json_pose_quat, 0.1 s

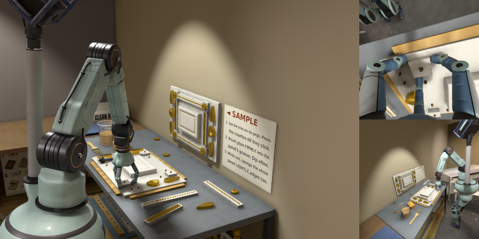R 293 280 33, -1 0 -100, 69 72 -1, 56, tips 0 -37 147, 31 18 147, -30 18 146. Base. Camera -225 -1157 755, 46 84 -27, 88 -48 1
{"arm": {"position": [0.293, 0.280, 0.033], "rotation": [0.002, -0.374, -0.927, 0.002], "gripper": 0.056, "thumb": [0.000, -0.037, 0.147], "index": [0.031, 0.018, 0.147], "middle": [-0.030, 0.018, 0.146]}, "base": [0.000, 0.000, 0.000]}

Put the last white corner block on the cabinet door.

{"arm": {"position": [0.293, 0.280, 0.037], "rotation": [0.003, -0.374, -0.927, 0.003], "gripper": 0.059, "index": [0.033, 0.018, 0.147], "middle": [-0.033, 0.019, 0.147]}}
